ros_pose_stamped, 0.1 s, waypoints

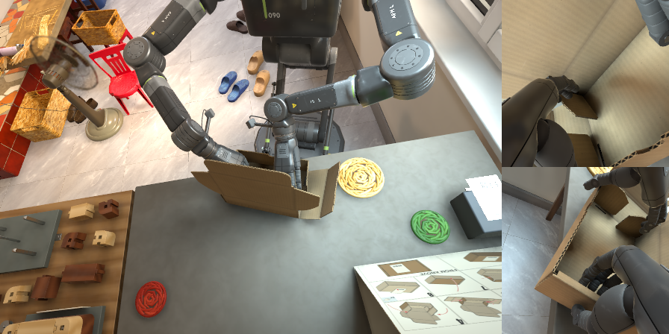R 489 -108 38, 0 -8 -100, 4 100 -8, 24, tips 16 31 122, 21 68 124, 4 71 124, -12 70 122, -28 72 109. L 488 81 53, 5 32 -95, -100 -1 -6, 96, tips 14 25 115, 21 -120 116, 4 -119 117, -16 -122 113, -28 -111 97. Base. Camera 832 176 802, -41 -27 -87, -26 95 -17
right_pose: {position: {x: 0.4886, y: -0.1079, z: 0.0383}, orientation: {x: -0.020, y: -0.999, z: 0.041, w: 0.001}}
right_gripper: {position: 0.0237}
right_thumb: {thumb_x: 0.0155, thumb_y: 0.0311, thumb_z: 0.1221}
right_index: {index_x: 0.0206, index_y: 0.0681, index_z: 0.1245}
right_middle: {middle_x: 0.0039, middle_y: 0.0715, middle_z: 0.1243}
right_ring: {ring_x: -0.0123, ring_y: 0.0701, ring_z: 0.1216}
right_little: {little_x: -0.0276, little_y: 0.0723, little_z: 0.1091}
left_pose: {position: {x: 0.4881, y: 0.0812, z: 0.0531}, orientation: {x: -0.705, y: 0.690, z: 0.093, w: 0.134}}
left_gripper: {position: 0.0960}
left_thumb: {thumb_x: 0.0144, thumb_y: 0.0252, thumb_z: 0.1148}
left_index: {index_x: 0.0206, index_y: -0.1198, index_z: 0.1157}
left_middle: {middle_x: 0.0041, middle_y: -0.1190, middle_z: 0.1174}
left_ring: {ring_x: -0.0160, ring_y: -0.1222, ring_z: 0.1133}
left_little: {little_x: -0.0285, little_y: -0.1114, little_z: 0.0967}
base: {forward: 0.0000, left: 0.0000, turn_left: 0.000}

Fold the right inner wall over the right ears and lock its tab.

right_pose: {position: {x: 0.4894, y: -0.1118, z: 0.0354}, orientation: {x: -0.022, y: -0.999, z: 0.049, w: 0.002}}
right_gripper: {position: 0.0048}
right_thumb: {thumb_x: 0.0175, thumb_y: 0.0534, thumb_z: 0.1142}
right_index: {index_x: 0.0206, index_y: 0.0541, index_z: 0.1205}
right_middle: {middle_x: 0.0039, middle_y: 0.0637, middle_z: 0.1222}
right_ring: {ring_x: -0.0123, ring_y: 0.0669, ring_z: 0.1216}
right_little: {little_x: -0.0276, little_y: 0.0692, little_z: 0.1091}
left_pose: {position: {x: 0.4868, y: 0.0814, z: 0.0483}, orientation: {x: -0.702, y: 0.695, z: 0.103, w: 0.120}}
left_gripper: {position: 0.0955}
left_thumb: {thumb_x: 0.0151, thumb_y: 0.0256, thumb_z: 0.1144}
left_middle: {middle_x: 0.0041, middle_y: -0.1195, middle_z: 0.1159}
left_ring: {ring_x: -0.0126, ring_y: -0.1142, ring_z: 0.1172}
base: {forward: 0.0001, left: -0.0003, turn_left: -0.001}
